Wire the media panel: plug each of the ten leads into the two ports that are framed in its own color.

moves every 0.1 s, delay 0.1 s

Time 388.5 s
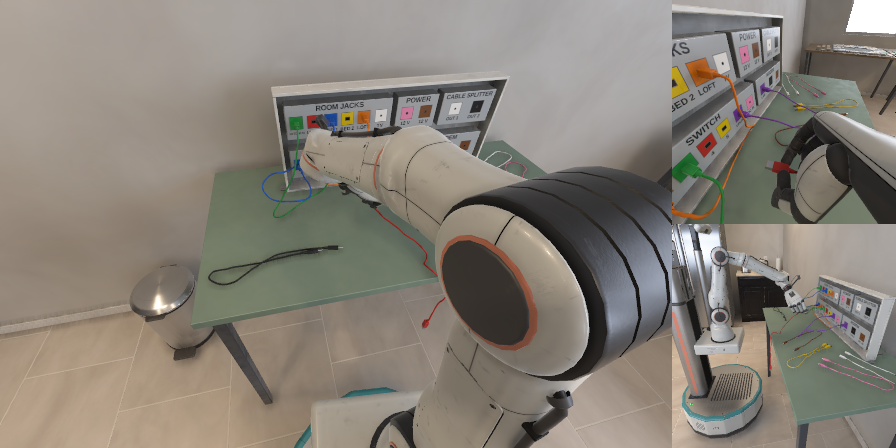C544 R514622408483585550597507523000t524552654i526581657m509564589r485561580l468559572e531533274

Rt506525487i505475485m500501496r500501497l500501498
Rt505521490i504479488r500501497l500501497
Rt505517492i504483491r500502498
Rt505515493i503484492m500500501r500501500l501500500
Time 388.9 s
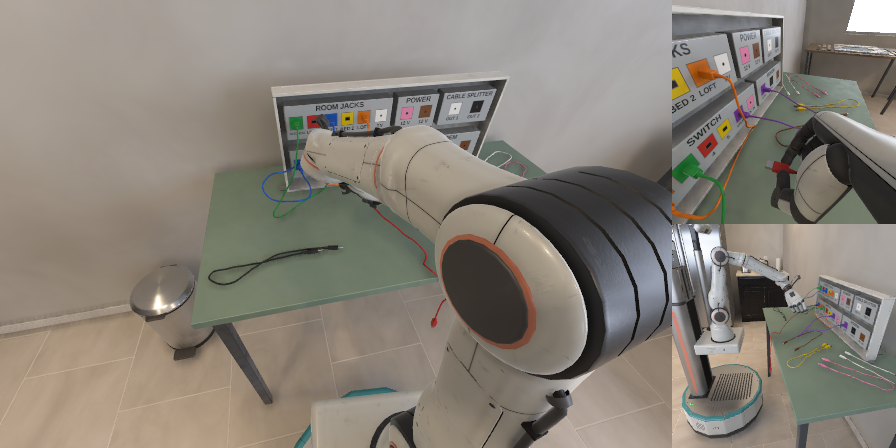C544 R514621408482585550597507523000t524551654i527581657m509565585r486562577l468560570e531533274

R502500500
Rt503516492i497483490m500499503r499499502l501499502
hold
hold
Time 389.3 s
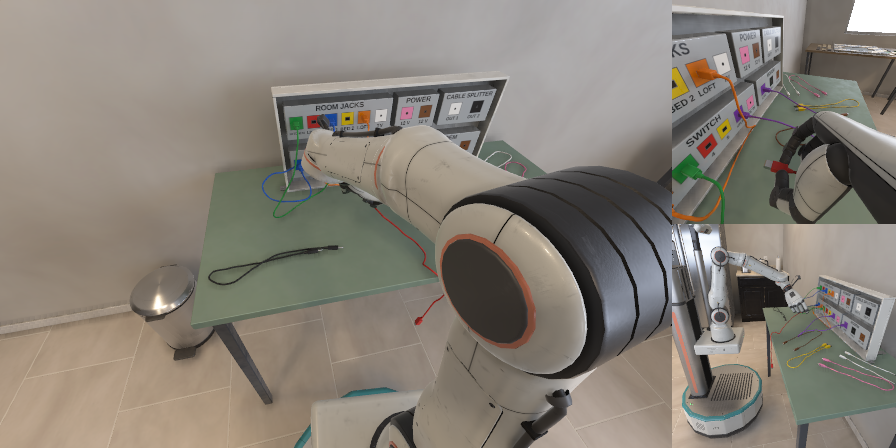C544 R515622409482585550597507523000t526551654i526581657m509564588r485562578l468560571e531533274

Ri503484491l501500501
hold
hold
hold
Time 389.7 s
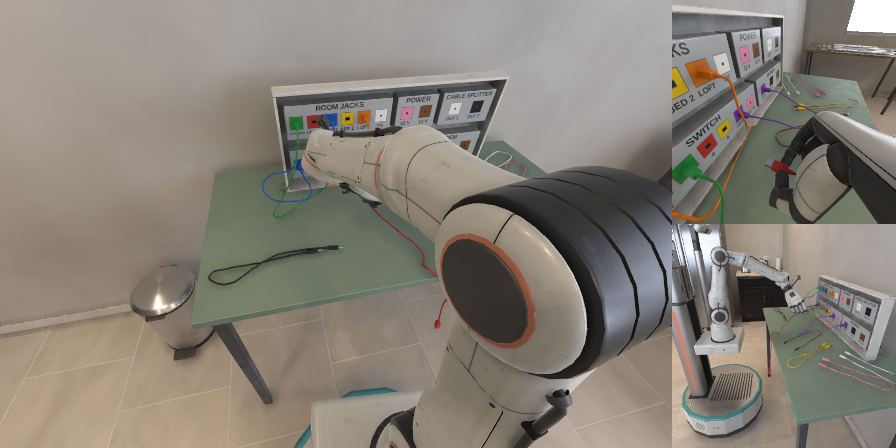C544 R515622409482585550597507523000t526551654i526581657m509564588r485561579l468560572e531533274

hold
hold
hold
hold
